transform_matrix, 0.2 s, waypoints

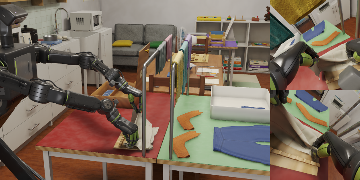R 703 -109 803, 7 13 -99, 100 -6 6, 1, tips 15 36 125, 21 53 126, 4 52 125, -13 48 122, -27 49 109. L 709 30 913, 21 -12 -97, -98 -7 -21, 0, tips 15 -39 125, 22 -53 126, 3 -52 125, -13 -47 122, -27 -49 109. Base. Camera 1047 -1532 1527, -21 93 -30, 98 22 -1
right matrix: 0.052 0.996 0.069 0.703 0.990 -0.060 0.130 -0.109 0.133 0.062 -0.989 0.803; gripper: 0.001; thumb: 0.015 0.036 0.125; index: 0.021 0.053 0.126; middle: 0.004 0.052 0.125; ring: -0.013 0.048 0.122; little: -0.027 0.049 0.109
left matrix: 0.045 -0.976 0.214 0.709 -0.990 -0.072 -0.120 0.030 0.132 -0.206 -0.970 0.913; gripper: 0.000; thumb: 0.015 -0.039 0.125; index: 0.022 -0.053 0.126; middle: 0.003 -0.052 0.125; ring: -0.013 -0.047 0.122; little: -0.027 -0.049 0.109
base: 0.000 0.000 0.000

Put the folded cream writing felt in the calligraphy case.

right matrix: 0.052 0.997 0.064 0.703 0.990 -0.060 0.130 -0.110 0.133 0.057 -0.989 0.805; gripper: 0.000; thumb: 0.017 0.054 0.119; index: 0.020 0.043 0.122; middle: 0.004 0.048 0.123; little: -0.028 0.049 0.109
left matrix: 0.045 -0.976 0.213 0.709 -0.990 -0.072 -0.119 0.030 0.132 -0.206 -0.970 0.912; thumb: 0.017 -0.059 0.118; index: 0.020 -0.040 0.121; middle: 0.004 -0.047 0.123
